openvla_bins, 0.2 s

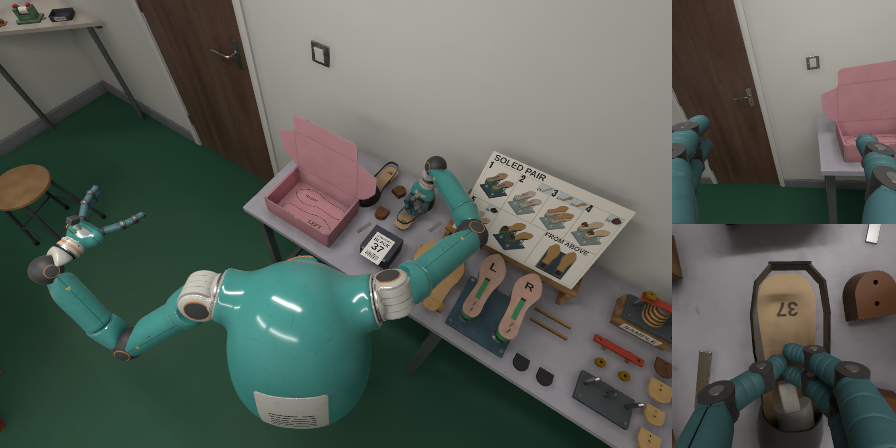R 303 -50 1414, -17 63 76, -75 -58 31, 0, tips 0 -6 146, 12 7 147, -12 5 147. L -621 -56 1023, 42 -73 55, 88 46 -5, 126, tips 0 75 145, 12 -74 147, -12 -74 147. Base. Camera 1213, -2 -54 -84

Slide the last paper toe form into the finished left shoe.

129 132 133 128 129 129 1 128 132 126 128 126 127 128 125 126 128 128 128 128 128 128 255 128 128 128 128 128 128 128 128 128 128 128 128
